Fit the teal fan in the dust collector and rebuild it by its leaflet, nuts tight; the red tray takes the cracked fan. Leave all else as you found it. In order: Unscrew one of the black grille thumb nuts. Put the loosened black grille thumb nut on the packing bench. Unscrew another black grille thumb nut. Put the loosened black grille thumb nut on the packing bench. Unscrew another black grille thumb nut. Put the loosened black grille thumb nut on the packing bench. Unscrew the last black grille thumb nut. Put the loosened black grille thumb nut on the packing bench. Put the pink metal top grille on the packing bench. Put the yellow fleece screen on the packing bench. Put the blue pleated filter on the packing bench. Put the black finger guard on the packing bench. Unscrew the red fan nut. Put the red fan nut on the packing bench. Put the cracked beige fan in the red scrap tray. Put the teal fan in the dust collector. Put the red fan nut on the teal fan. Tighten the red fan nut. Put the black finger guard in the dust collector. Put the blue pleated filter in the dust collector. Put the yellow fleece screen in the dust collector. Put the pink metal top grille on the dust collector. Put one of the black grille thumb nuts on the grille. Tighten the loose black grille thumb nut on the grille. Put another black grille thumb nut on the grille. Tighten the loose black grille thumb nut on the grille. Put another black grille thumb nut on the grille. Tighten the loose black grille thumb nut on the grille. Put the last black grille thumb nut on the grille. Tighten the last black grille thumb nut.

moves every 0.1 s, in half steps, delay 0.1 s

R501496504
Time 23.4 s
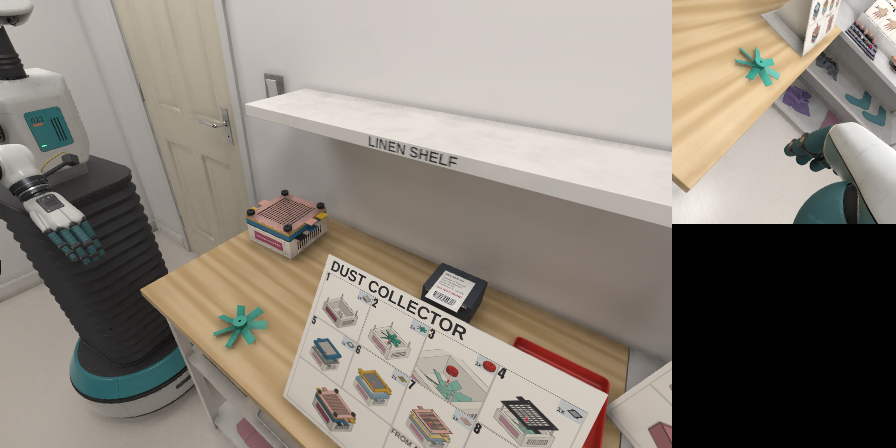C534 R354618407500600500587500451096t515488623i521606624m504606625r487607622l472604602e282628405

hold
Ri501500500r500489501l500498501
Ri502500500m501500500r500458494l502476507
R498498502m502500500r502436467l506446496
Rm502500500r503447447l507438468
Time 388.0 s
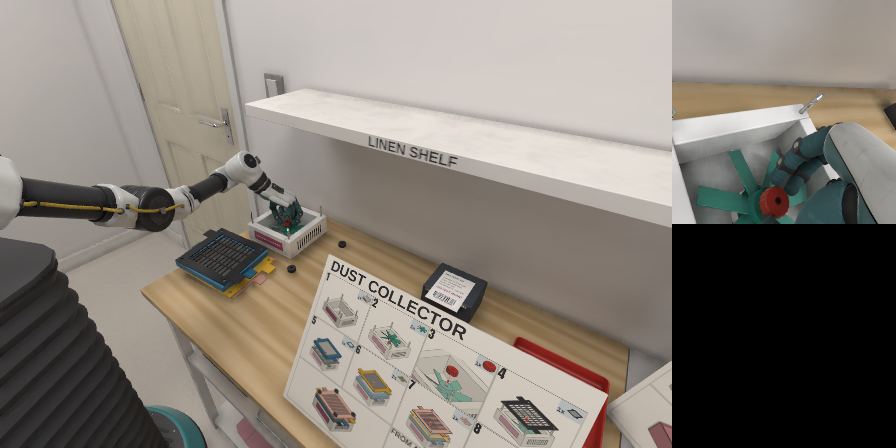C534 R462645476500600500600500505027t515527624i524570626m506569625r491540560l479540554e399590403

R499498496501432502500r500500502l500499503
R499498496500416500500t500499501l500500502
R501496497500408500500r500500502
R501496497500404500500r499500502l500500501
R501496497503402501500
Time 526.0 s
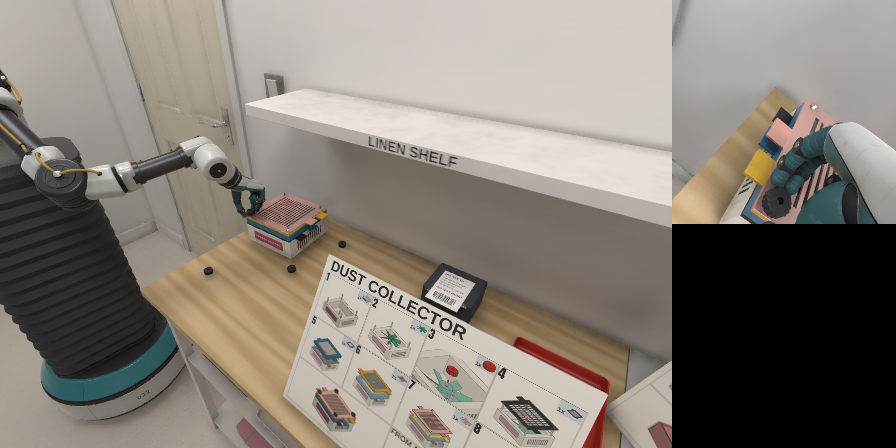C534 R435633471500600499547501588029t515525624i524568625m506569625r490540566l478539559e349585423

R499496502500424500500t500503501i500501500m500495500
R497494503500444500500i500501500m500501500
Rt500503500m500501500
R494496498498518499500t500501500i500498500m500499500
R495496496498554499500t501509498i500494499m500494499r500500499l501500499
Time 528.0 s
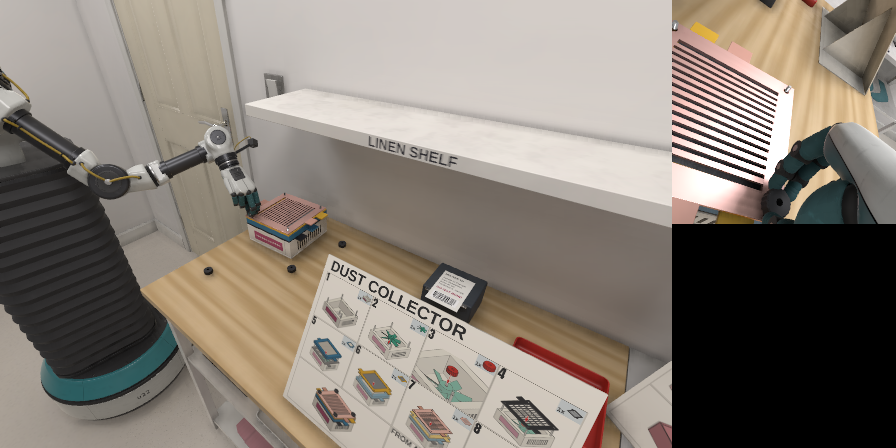C534 R436633472500600501556501417016t515532624i524563625m506563625r490542557l478541551e346602460

R497494501497586501500t502515495i499493498m500492496
R497494501498554499500t501505499i499498500m500497499r500501500l501500500
R496494500500524500500t500499500i499501500m500501500r501499501l500499501
R496494500t500497500i500503500m500503500
Rt500495500i500505500m500504500
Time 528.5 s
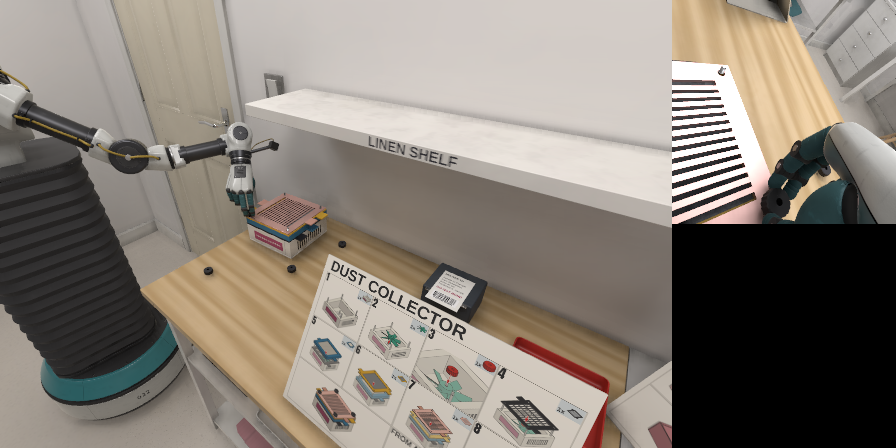C534 R436633472500600500509500400019t515530624i524565625m506565626r491542557l478541551e355589476

Rt500493500i500507500m500506500r500499502l500500501
Rt500495500i500504500m500504500r499499506l501498505
Ri500501500
R496496500500482500500l500499503
R496496500498450499500r500500502l500500502
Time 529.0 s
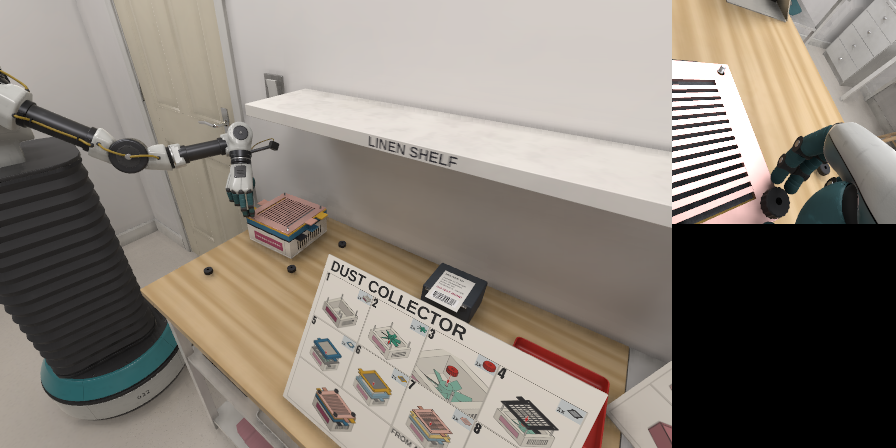C534 R436632473500600500510500401031t515524624i524570625m506570625r490540562l479539556e355589477

R494498498498426499500r500500502
R495498496500408500500r500500502l501500502
R497496497500392500500r500500502
R496496499500382500500r500500502l500500502
R496496499500380500500
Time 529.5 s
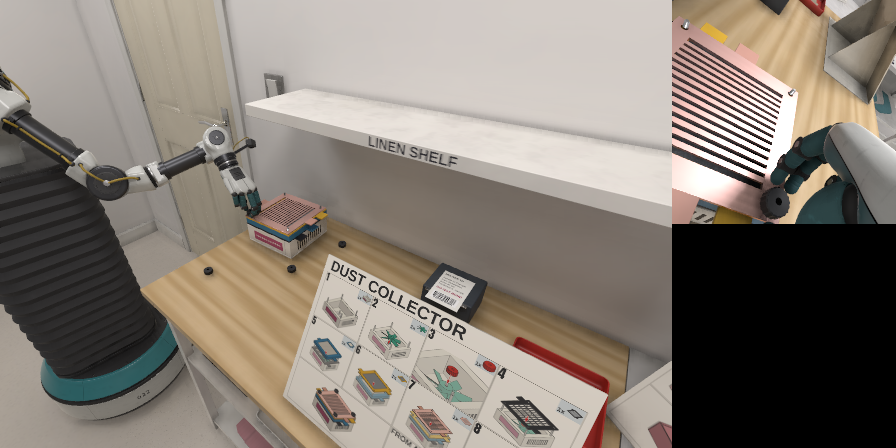C534 R435633472500600499576500436031t515524624i524570625m506570625r490540565l479539558e345602459

R496496499502378501500l500500501
R498496499502376501500
R497494501502386501500
R497494501504404501500
R500494500504414501500
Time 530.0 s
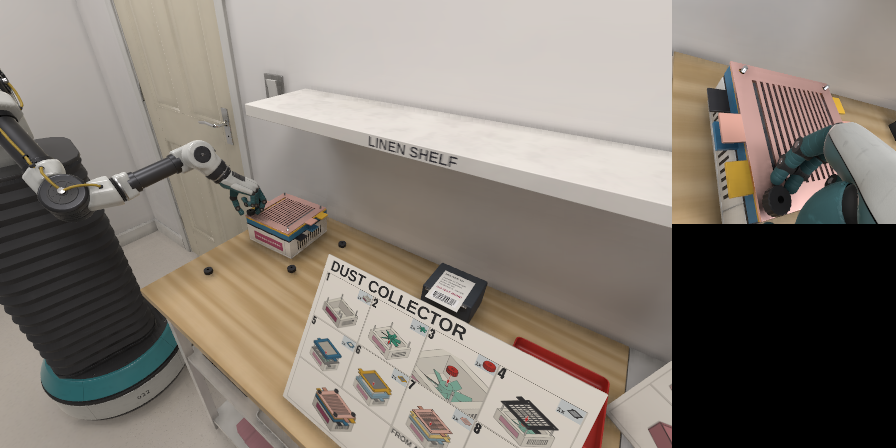C534 R435633472500600498594501534031t515524624i524570625m506570625r490540566l479539559e342596426

R501496498504418501500
R503494499502422501500
R503494499502424501500i500499500m500498500
R501496498502422501500t500504500i500495500m500495500
R500496500502420501500m500495500
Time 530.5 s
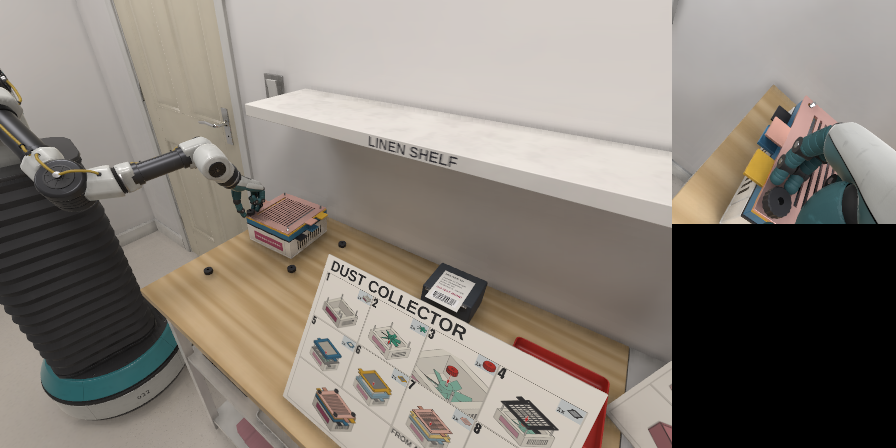C534 R435633471500600499549501587031t515524624i524569625m506569625r490540566l479539559e349585422

R500496500500422500500i500495500m500494500
R497494503500440500500t500503501i499500500m500500499
R495494502500468500500t500503501m500501500
R494496498500508500500t500504500i500501500
R495496496498548499500t500503499i500497500m500497500
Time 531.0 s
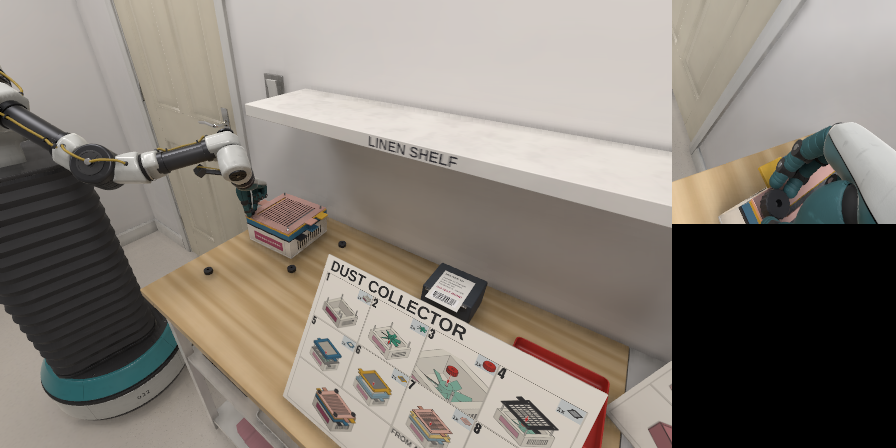C534 R436633472500600500503500600023t515529625i523566625m506566625r490540566l479539559e359581439

R494496498498572499500t501511496i500493498m500492497r500501498l500500498
R494496500501578498500t502518493i499488496m499488495r500500497l501500497
R496496500501578498500t503522492i498487496m499486494
R497494503501578498500t503520493r500500497l501501497
R497494503501580498500m500486495r500500497
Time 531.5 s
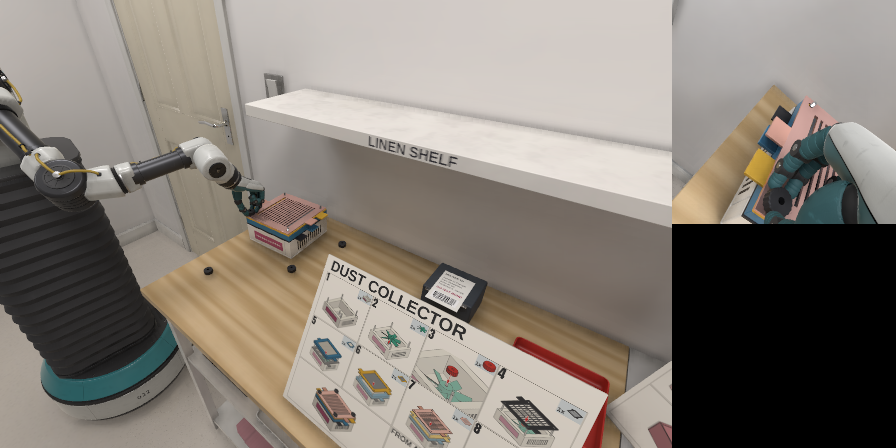C534 R435633472500600499561501579016t514533623i524564625m506565625r490540563l479539557e349585422

R497494503501582498500i498488496l500500498
R497494501501584498500r500500497l500500498
R497494501501594498500
R497494501498606499500t504521492r500501497l500501498
R497494501498618499500
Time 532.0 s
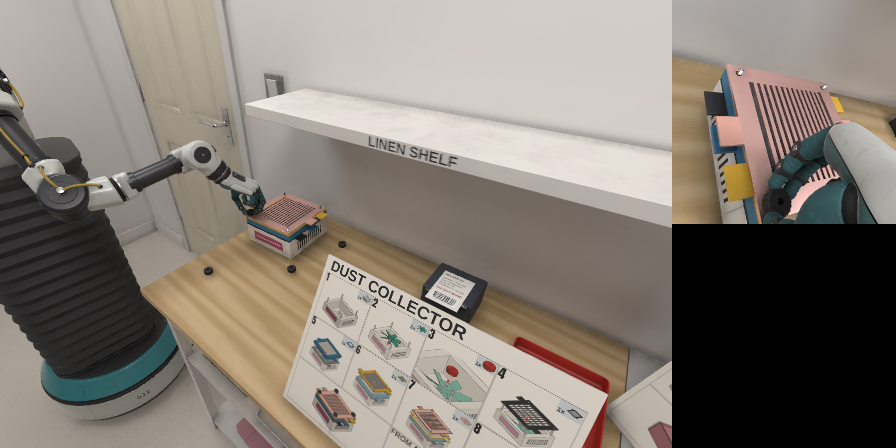C534 R435633472500600501599500515016t515532623i524564625m507564625r490540559l479540554e342595425

R497494501498624499500
R497494501498624499500r500501498l500501498
R497494501498622499500
R497494501498614499500
R497494501497602501500t502521492m499488495r499501499
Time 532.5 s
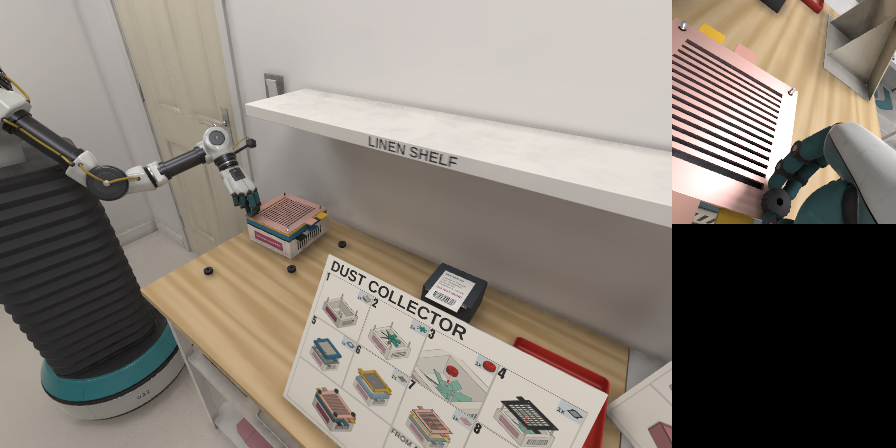C534 R436633472500600501560500420016t516532624i524563625m507564625r490542556l478541551e345602459

R497494501497590501500
R496494500498562499500
R496494500500528500500
hold
R494494500500500500500
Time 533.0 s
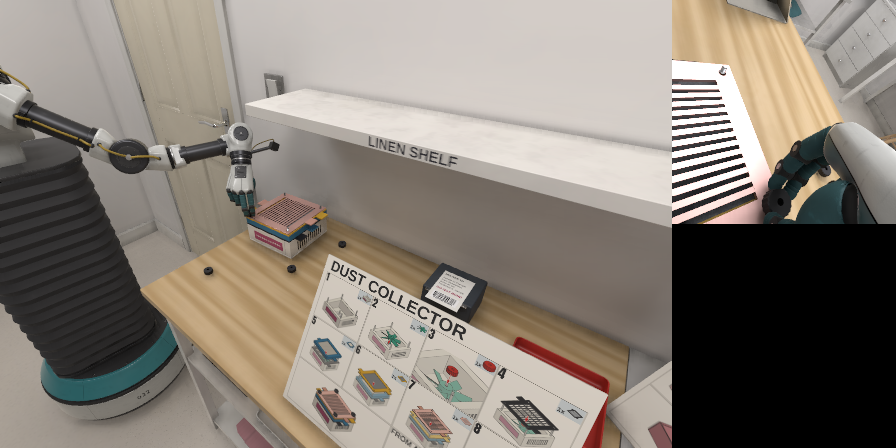C534 R436633472500600500509500400016t514532623i524563625m507564625r490542556l478542551e355589477

hold
Rt503520493i498490497r500501500
hold
Rt502512496i499494498m499493497
R496494500500500500500t500502500i500499500m500499500r500499500
R496494500500488500500t500498500i500502500m500502500r500499500
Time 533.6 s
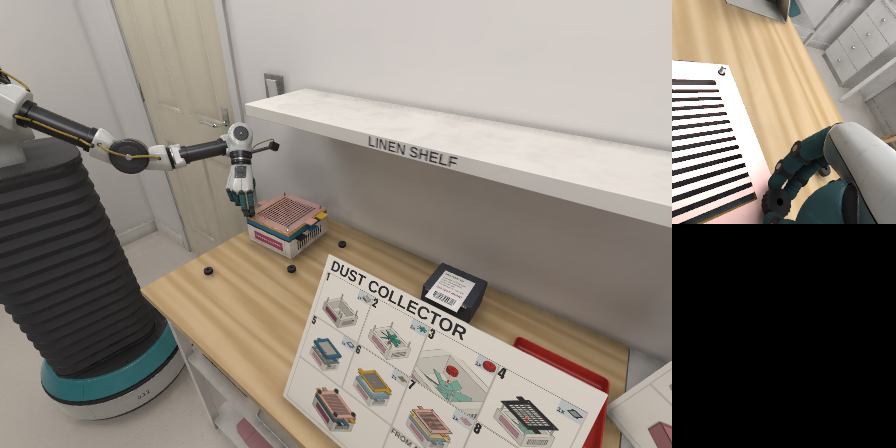C534 R436633472500600499509499400017t515532624i524564625m506564625r490543556l478542551e355589477

R494494500500458500500t500496500i500504500m500504500
R494496500500430500500t500494500i500505500m500505500r500500501l500499501
R496498499500412500500t500494500i500505499m500505499r500499502
R497498497502394501500i500503500m500503500r500499506l500499504
R496498499502380501500i500501500r500499505
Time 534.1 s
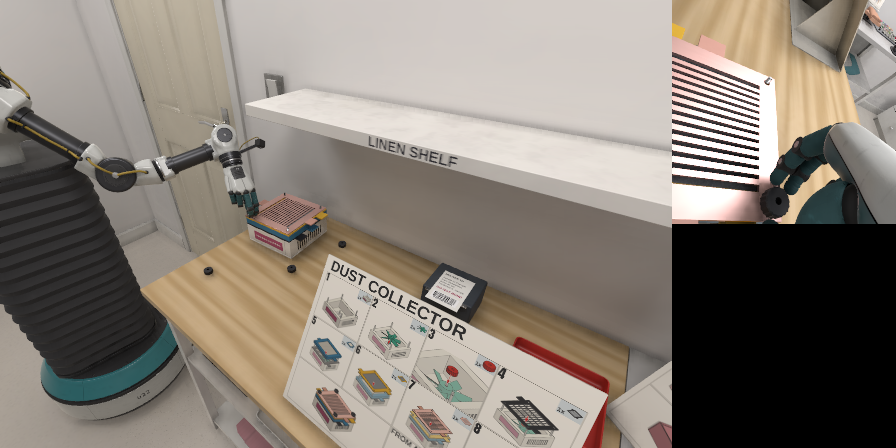C534 R435633472500600499557499418030t515525624i524570625m506570625r490541557l478541552e348599467

R496496499500374500500m500499500l501499506
R498496499500374500500t500504501i500496501m500495500r500499505l501499506
R498494499502378501500m500494500
R497494501504394501500i500495500m500495500
R497494501504436500500t500505500i500494500m500495500
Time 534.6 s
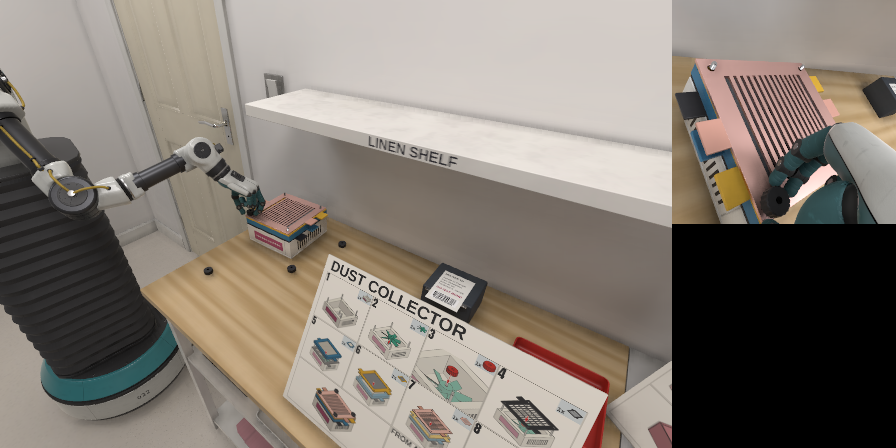C534 R435633471500600498599500512025t515527625i524567626m506566626r490540565l479539560e341600433

R497496503503490499500t501505499i499495499m500497499l500500499
R496496505502550501500t501513496i498492497m500494497r500501498l500500497
R496496505502594501500t502515495i498491497m500493497r500500497l501500497
R499496504501616498500t502516495i498490497m499491496
R499496502499624497500t504519493i498488496m499488495r500500497l501501497
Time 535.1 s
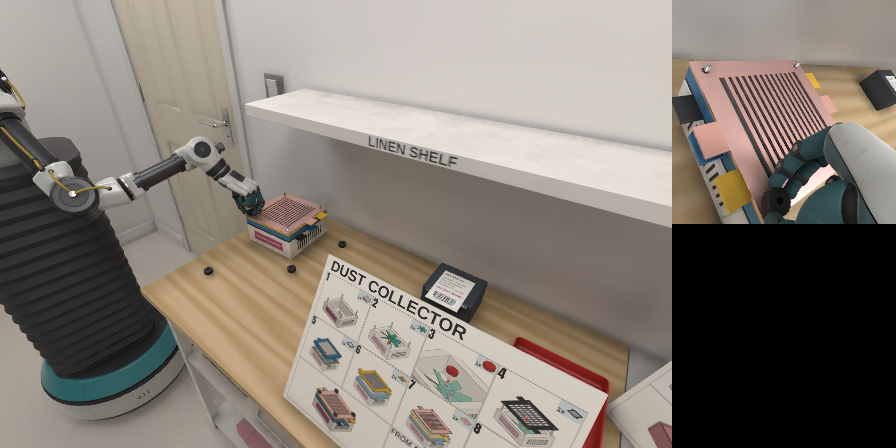C534 R435633472500600500600500497017t513532624i524565625m507565625r490540564l479539558e341600433

R499496502498628499500t505520492r500500497
R497496501498626499500t506522492i498487496m500487495
R497494501498614499500t507522492r500500497l500500498
R496494500498600499500t509522492m499486495l500500498
R494494500500580500500i498490497r500501497
